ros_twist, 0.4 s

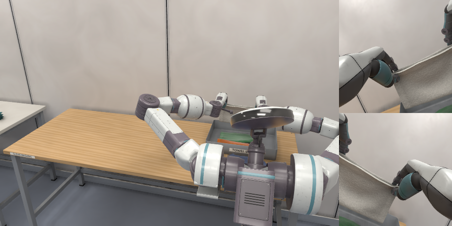R 915 -21 1045, 73 2 -68, 68 -1 73, 4, tips 23 47 152, 31 71 155, 6 71 154. L 920 206 1047, 73 -7 -68, -68 1 -73, 5, tips 23 -48 152, 30 -73 154, 6 -74 154. Base. Camera -976 58 1799, 88 25 -40, 26 -96 -2

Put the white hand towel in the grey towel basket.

right_twist: {linear: {x: 0.077, y: -0.001, z: -0.053}, angular: {x: 0.00, y: -0.07, z: 0.00}}
right_gripper: {position: 0.000}
right_thumb: {thumb_x: 0.000, thumb_y: 0.000, thumb_z: 0.000}
right_index: {index_x: 0.000, index_y: 0.000, index_z: 0.000}
right_middle: {middle_x: 0.000, middle_y: 0.000, middle_z: 0.000}
left_twist: {linear: {x: 0.077, y: 0.000, z: -0.054}, angular: {x: 0.00, y: -0.08, z: 0.00}}
left_gripper: {position: 0.000}
left_thumb: {thumb_x: 0.000, thumb_y: 0.000, thumb_z: 0.000}
left_index: {index_x: 0.000, index_y: 0.000, index_z: 0.000}
left_middle: {middle_x: 0.000, middle_y: 0.000, middle_z: 0.000}
cmd_vel: {linear: {x: 0.000, y: 0.000}, angular: {z: 0.000}}
